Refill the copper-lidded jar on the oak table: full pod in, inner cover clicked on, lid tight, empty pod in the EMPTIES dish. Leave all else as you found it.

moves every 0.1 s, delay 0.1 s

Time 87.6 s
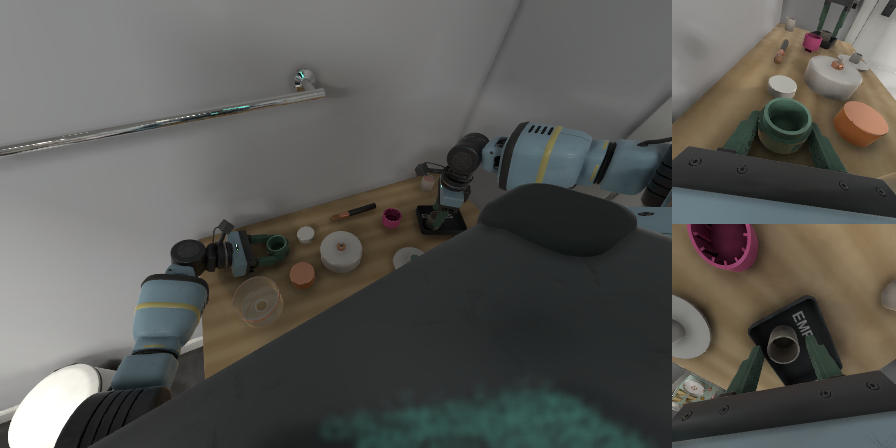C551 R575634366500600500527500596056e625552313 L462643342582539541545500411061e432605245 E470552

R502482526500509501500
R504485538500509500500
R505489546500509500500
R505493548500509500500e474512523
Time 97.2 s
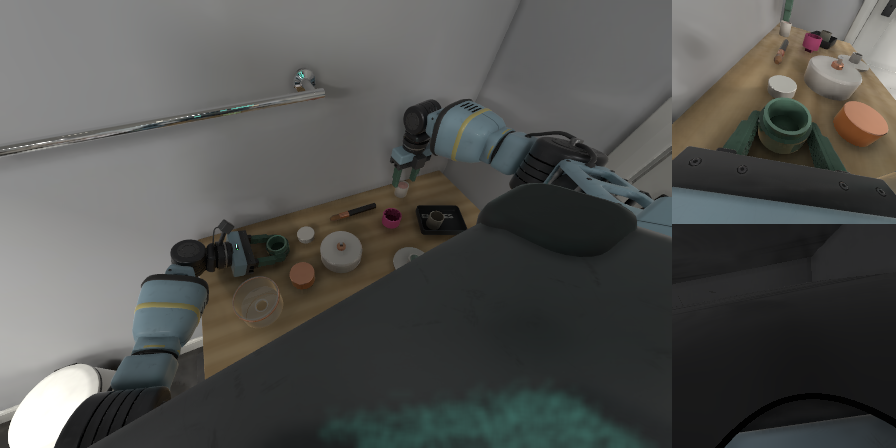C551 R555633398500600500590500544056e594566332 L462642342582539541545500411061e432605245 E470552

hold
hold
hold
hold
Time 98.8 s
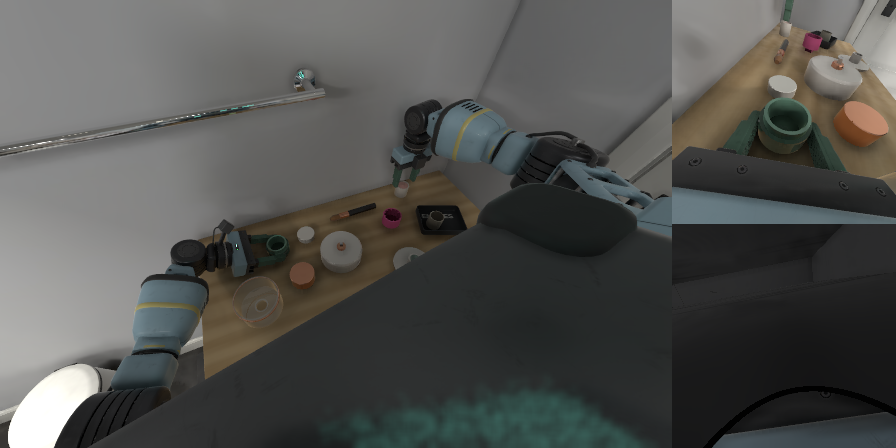C551 R555634398500600500590500544056e594566332 L462642342582539541545500411061e432605245 E470552

R500511499
R500509499500500500497
R500506500500500500497
R499503500500500500497
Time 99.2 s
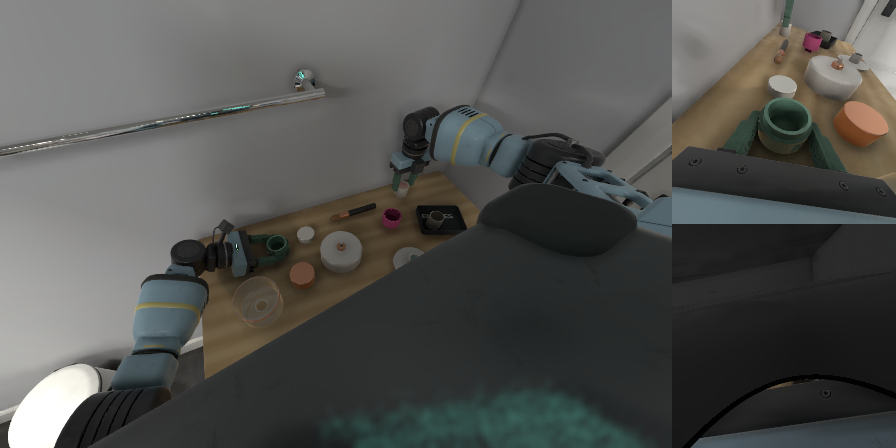C551 R555638398500600500590500544050e593567332 L462643342582539541545500411061e432605245 E470552

R499501500500500500497
R500500500500500500497
R500500500500500500497
R500500500500500500497
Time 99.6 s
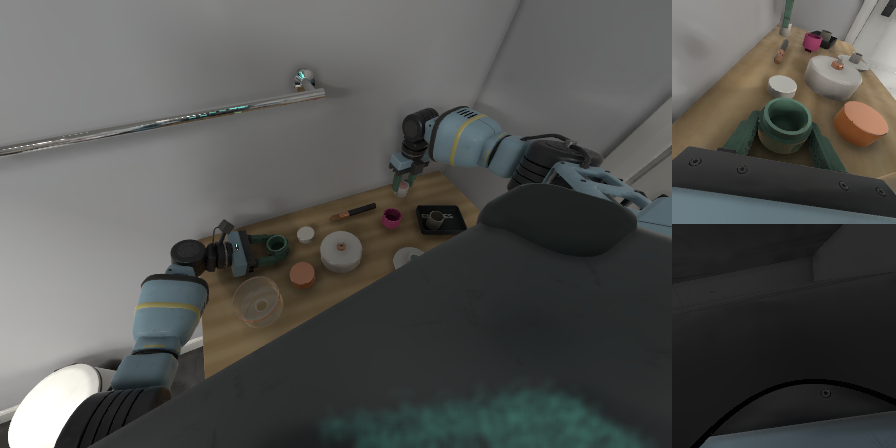C551 R555638398500600500590500544044e593567332 L462643342582539541545500411061e432605245 E470552

R500500500500500500497
R500500500500500500497
R500500500500500500497
hold
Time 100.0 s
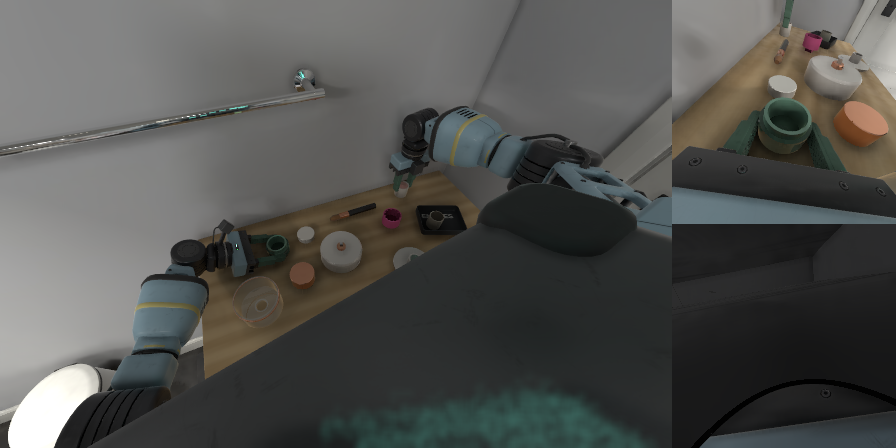C551 R555638398500600500590500544040e593567332 L462643342582539541545500411061e432605245 E470552

R500500500500500500497
R500496500
R499492499
R493485496500499500500
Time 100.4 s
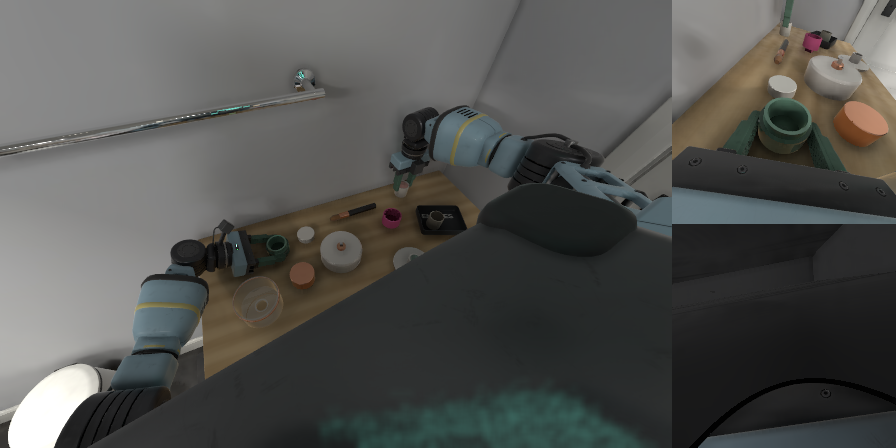C551 R555636398500600500590500544040e594566332 L462643342582539541545500411061e432605245 E470552

R485481491500498500500
R473480484500496500500
R463484478500495499500
R455488474500495500500
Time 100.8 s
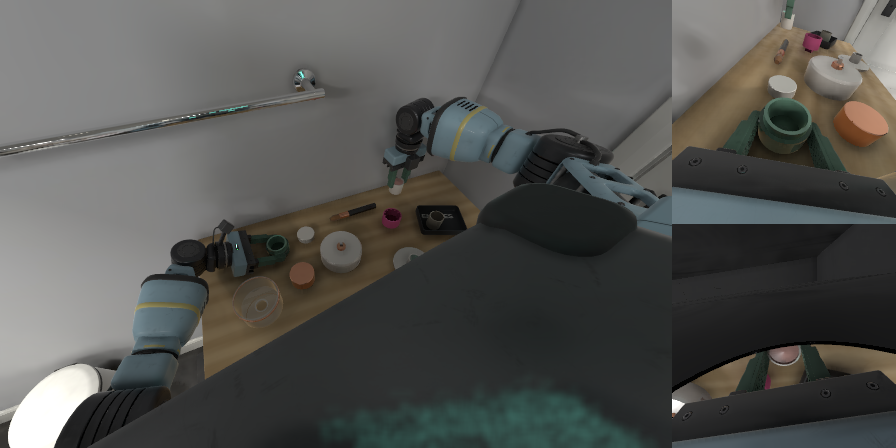C551 R544629391500600500587500549040e594565332 L462643342582539541545500411061e432605245 E470552

R452490472500495500500
R452492472499495500500e484501506
R452494472499494500500
R451496471500494500500
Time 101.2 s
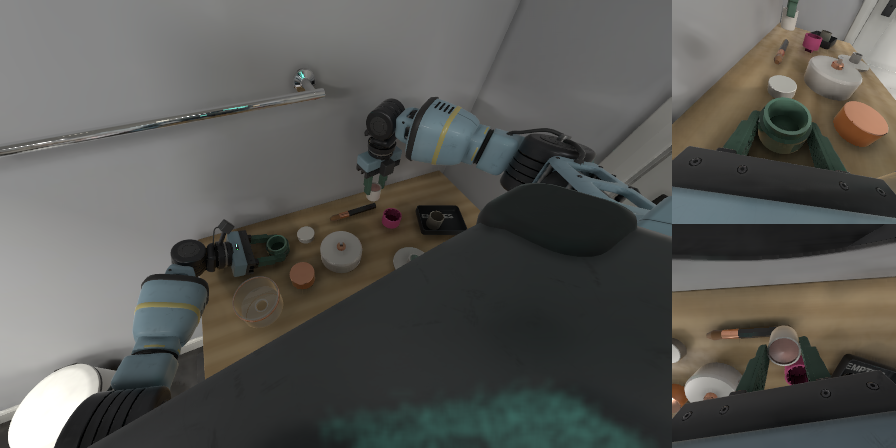C551 R524625379500600500583500555040e588566335 L462643342582539541545500411061e432605245 E470552

R452497471500495500500
R452498472500495500500
R451498472499494500500
R451499472499494500500e465504505
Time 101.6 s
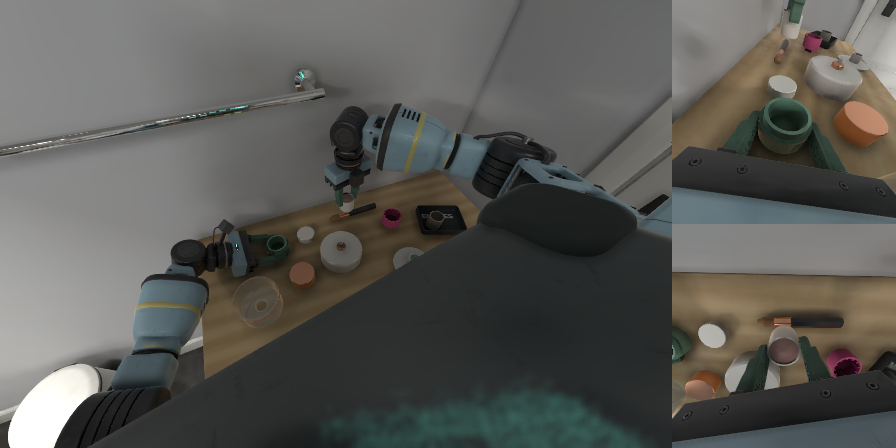C551 R503624366500600500579500562040e575569337 L462643342582539541545500411061e432605245 E470552

R451499472500495501500e464503504
R452501472500495501500e462504501
R452501472500495500500e459505499
R451502472500495500500e457504497
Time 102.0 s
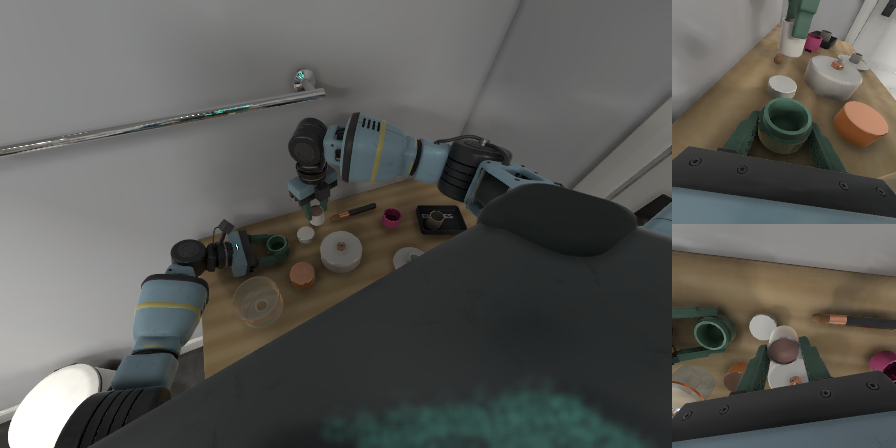C551 R483624354500600500574500568040e559571337 L462642342582539541545500411061e432605245 E470552

R453504472500494500500
R458504476500494500500
R466505480500495500500
R477506486500496501500
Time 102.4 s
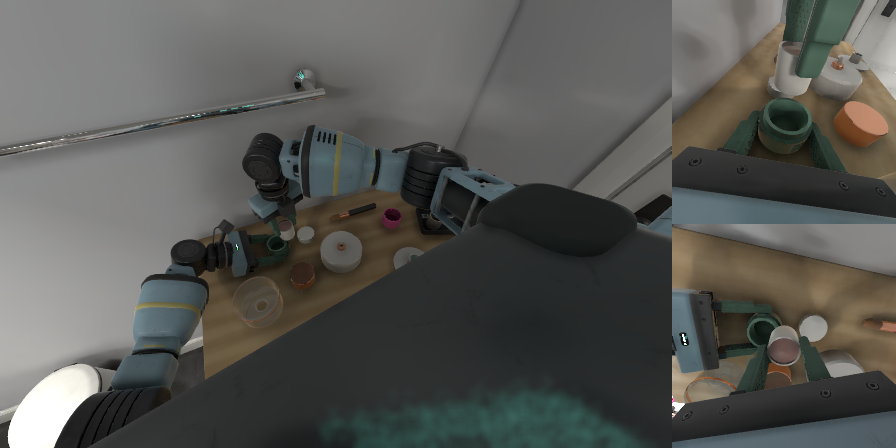C551 R465626343501600500568500574040e542572334 L462642342582539541545500411061e432605245 E470552

R486506492500497501500
R494504496
hold
R500500500
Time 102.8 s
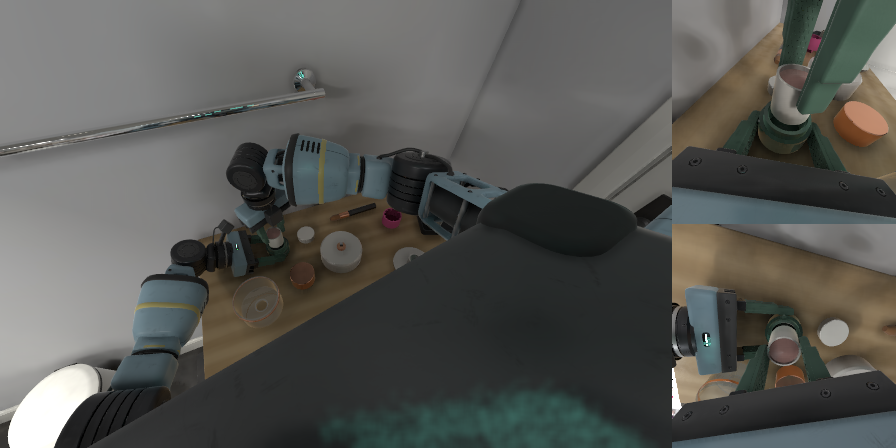C551 R461628340500600500566500575040e539573333 L462642342582539541545500411061e432605245 E470552

hold
hold
hold
hold
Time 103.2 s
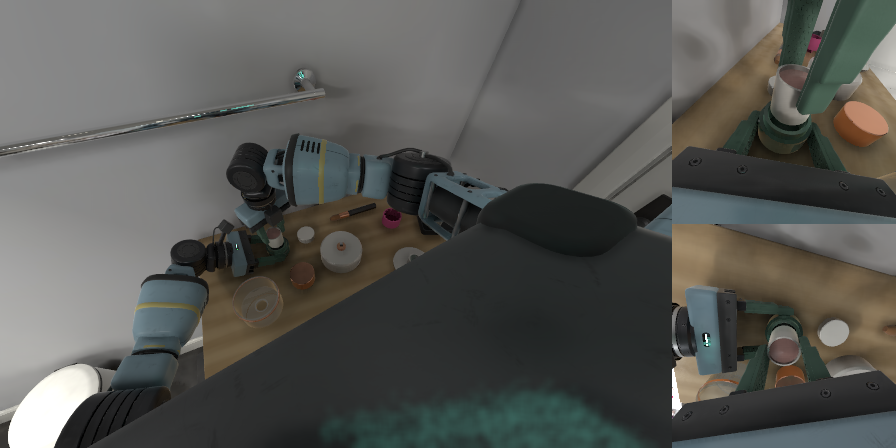C551 R461628341500600500566500575040e539573333 L462642342582539541545500411061e432605245 E470552

hold
hold
hold
hold
